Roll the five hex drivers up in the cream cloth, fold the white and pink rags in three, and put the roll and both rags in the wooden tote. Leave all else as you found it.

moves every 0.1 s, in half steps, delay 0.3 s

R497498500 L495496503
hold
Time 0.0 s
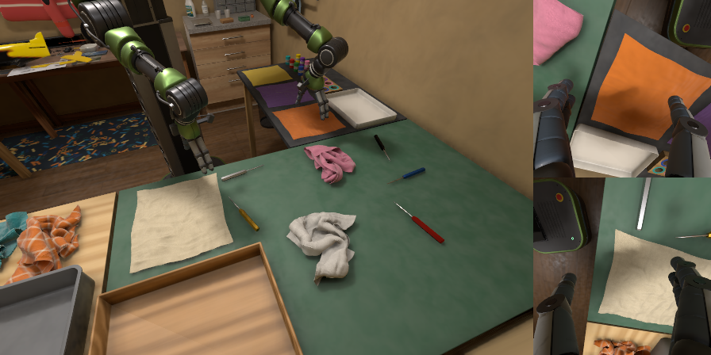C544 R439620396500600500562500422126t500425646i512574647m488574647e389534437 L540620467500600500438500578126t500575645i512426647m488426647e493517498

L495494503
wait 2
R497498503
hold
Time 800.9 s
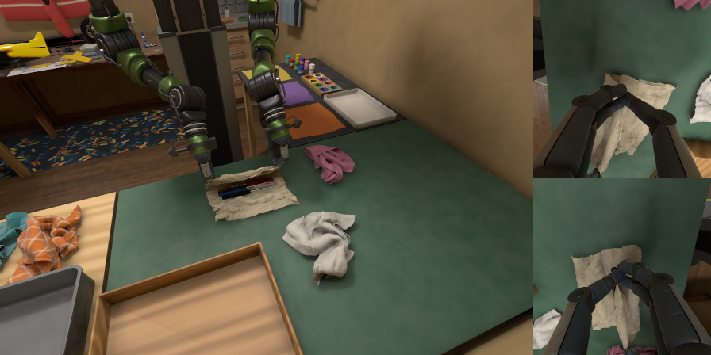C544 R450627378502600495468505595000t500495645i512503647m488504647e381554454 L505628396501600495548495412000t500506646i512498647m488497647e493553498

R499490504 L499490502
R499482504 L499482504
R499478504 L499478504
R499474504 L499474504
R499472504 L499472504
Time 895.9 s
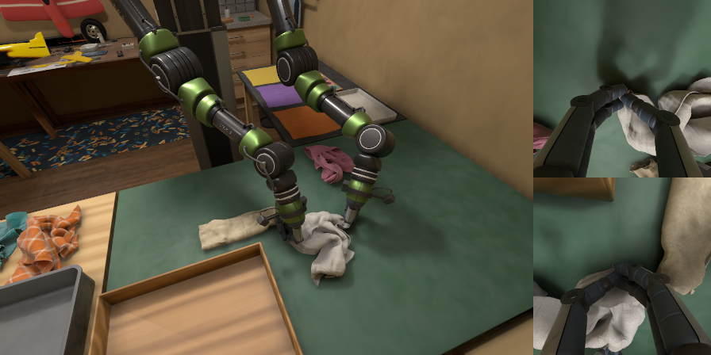C544 R509644337499600501449498586000t500493641i512498645m488496643e439557404 L555644350500600502453502411000t500507644i512497646m488497647e520568438

R496468505498508499500 L496470505497490501500
R497476503 L498476506499492502500
R497484501
R497490501 L497490503500498500500
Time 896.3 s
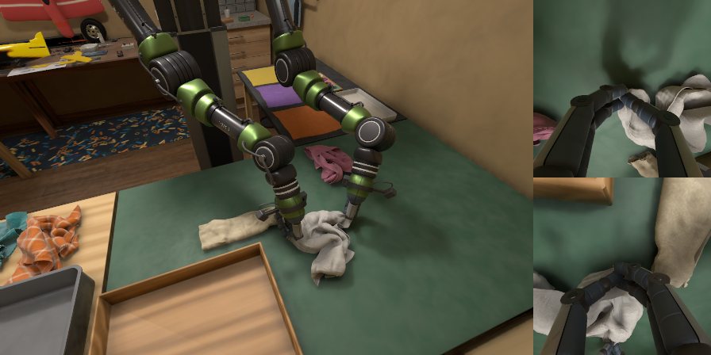C544 R509640338499600501451499587000t500493641i512498645m488496643e437559407 L554639351500600501457501410000t500507644i512498646m488497647e518570441

L497496501
hold
hold
R496488501499502497500 L497488501498496499500
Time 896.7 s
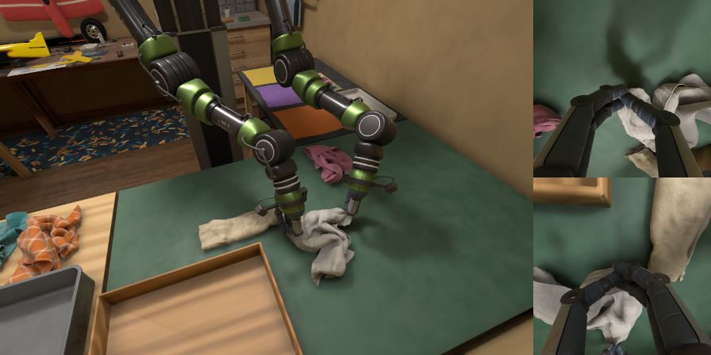C544 R509637338499600500453500588000t500493641i512498645m488496643e436561408 L554637352499600500460500408000t500507644i512498646m488497647e518570442

R496478501497504497500 L499476504496492499500
R493460502495508496500 L501460504496486499500
R492448504494510498500 L500448506494482498500
R493440502492510497500 L502440507494480498500
R491438501492510497500 L502436507492480499500
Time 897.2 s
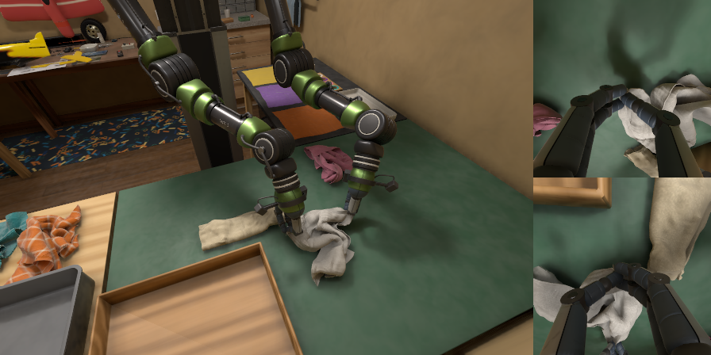C544 R509635338500600500454500589000t500493641i512498645m488496643e436561408 L554635352500600499461499408000t500507644i512498646m488497647e517571443

R491438501492510497500 L502436507492480499500
R491436501492510497500 L502436505492480497500
R491436501492510497500 L502436505492480497500
R493436502492510497500 L502438507492480499500
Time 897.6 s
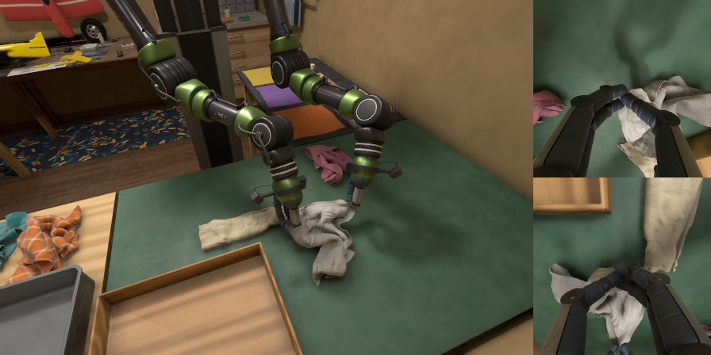C544 R508627338502600496459505591000t500493641i512498645m488496643e433564411 L555627352501600496471496404000t500507644i512498646m488497647e515573446

R493436502491510495500t500517491 L500436506490480499500
R493438502491510495500 L500438506490482499500
R492438504489510494500 L500438506488482498500
R493438502489508496500 L500438506488484498500
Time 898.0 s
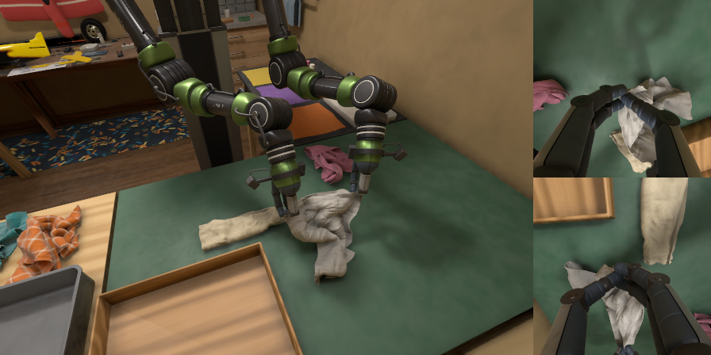C544 R507616338503600491464509593000t500493641i512498645m488496643e432566413 L556616353502600491482492402000t500507644i512498646m488497647e514575449

R493438502489508496500 L500436506487484500500m500521488
R493438502489508496500 L500436506487484500500
R492438504489508494500 L500438506487482500500
R492440504489508494500 L498440506488482498500
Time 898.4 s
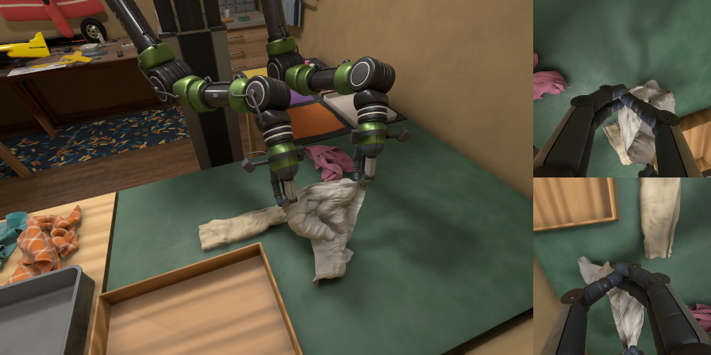C544 R506606338505599485470516594000t500493641i512498645m488496643e430568415 L556606354504599485492486401000t500507644i512498646m488497646e512576452

R493448502491508495500 L498448506490486499500
R493460502492506497500 L498458506492490499500
R496474501 L499474504
L499486502498496499500
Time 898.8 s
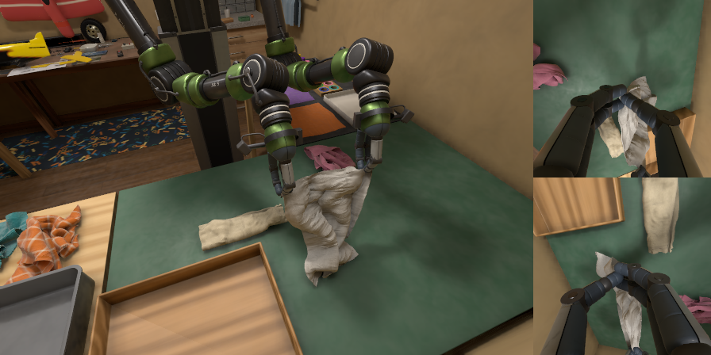C544 R506596338508597479474522594000t500493641i512498645m488496643e430568416 L557596354506598479502479402000t500507644i512498646m488497646e511577453

L497494501
hold
hold
hold
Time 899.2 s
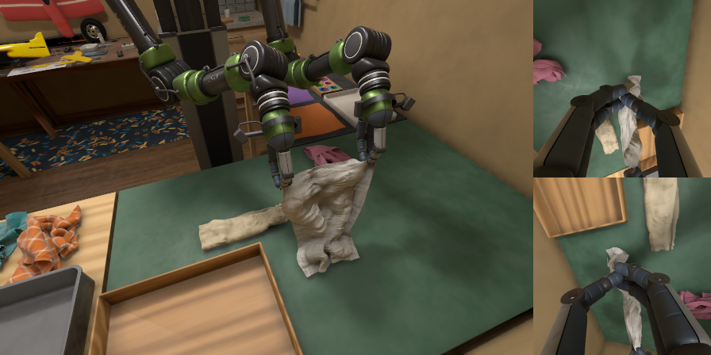C544 R505591338508597476477526594000t500493641i512498645m488496643e430568417 L557591355508597476506475403000t500507644i512498646m488497646e511577454

hold
hold
hold
R497492501e501492498 L497492501e501492498
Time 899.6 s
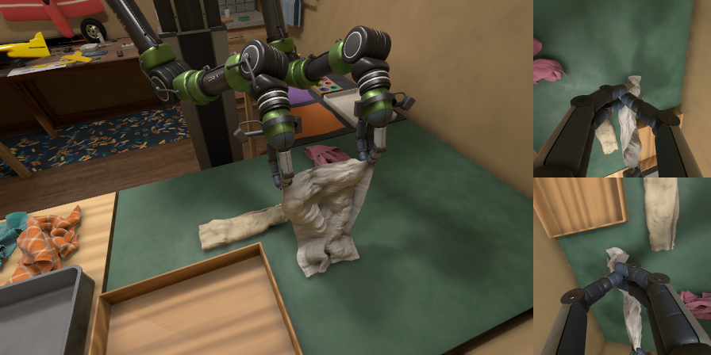C544 R505591338508597476477526594000t500493641i512498645m488496643e430568417 L557591355508597476507475403000t500507644i512498646m488497646e511577454

R497478501e501480498 L497478501e501480498
R497460501e501464498 L497460501e501464498
R497444503e501452498 L497442501e501452496
R497436503e501446496 L497434501e504444495
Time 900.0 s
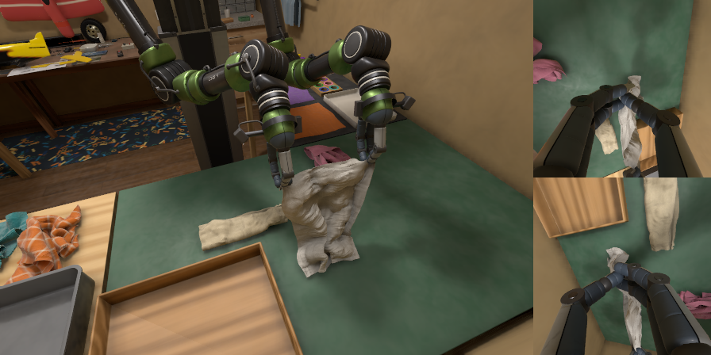C544 R505591338508597476477526594000t500493641i512498645m488496643e430568417 L557591355508597476507475403000t500507644i512498646m488497646e511577454

R497436501e501444496 L497434501e504444495
R497440501e501444496 L497440501e501444496
R497444501e501444498 L497444501e501446498
R497444501e501444498 L497444501e501446498
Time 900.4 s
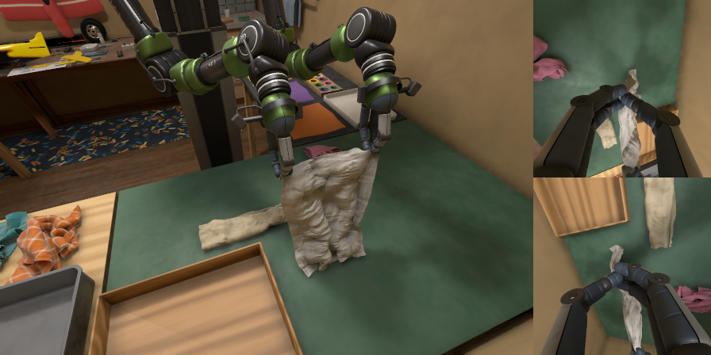C544 R505582338508597476477526594000t500493641i512498645m488496643e431562417 L557582355508597476507475403000t500507644i512498646m488497646e511570453

R497446501e501446498 L497446501e500446500
R496446501e501446498 L497446501e500446500
R496446501e501446498 L497446501e500446500
R496450501e498446499 L497450501e499446502
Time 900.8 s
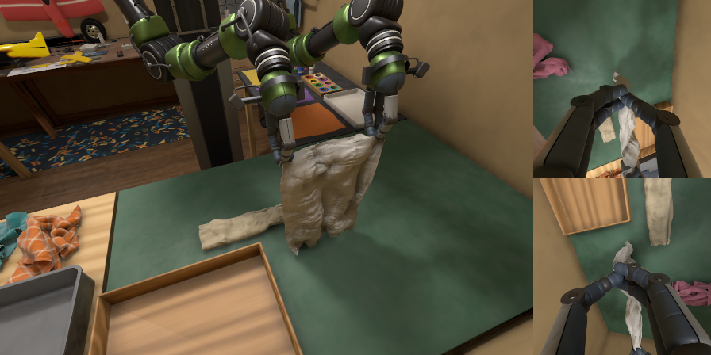C544 R505573338508597476477526594000t500493641i512498645m488496643e431552417 L557573355508597476507475403000t500507644i512498646m488497646e511561453

R497462501e497450501 L497462501e499450504
L497478503
hold
hold
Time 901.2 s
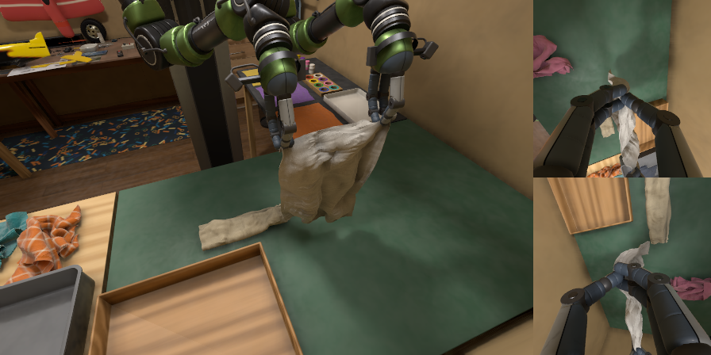C544 R505564337508597476477526594000t500493641i512498645m488496643e431544417 L557564355508597476507475403000t500507644i512498646m488497646e511552453

R497496501 L497496501
hold
hold
hold
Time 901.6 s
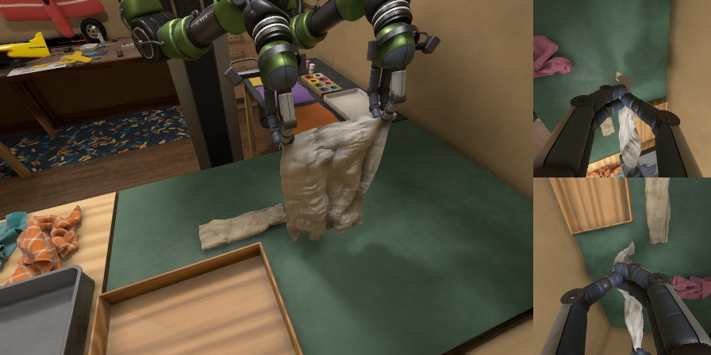C544 R505563338508597476477526594000t500493641i512498645m488496643e430540417 L557563355508597476507475403000t500507644i512498646m488497646e511548454

hold
hold
hold
hold
